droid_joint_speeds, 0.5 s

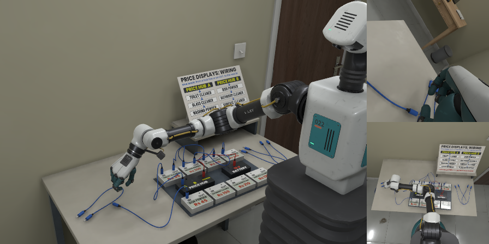R joints 2 56 88 61 -52 -27, 453 -541 102, 7 -19 -98, 94 34 0, 9, tips 18 30 106, 18 65 107, 6 43 74, -10 40 66, -21 38 59. Torso joints 430. Base. Camera 888 498 899, -51 -75 -42, -83 55 2

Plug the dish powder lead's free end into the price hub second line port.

[0.26, -0.25, -0.52, 0.02, 0.14, -0.84, 0.90, 0.000, 0.000, 0.000, 0.000, 0.000, 0.000, 0.000, 0.000, 0.000, 0.000, 0.000, 0.000, 0.000, 0.000, 0.000, 0.000, 0.000, 0.000, 0.000]
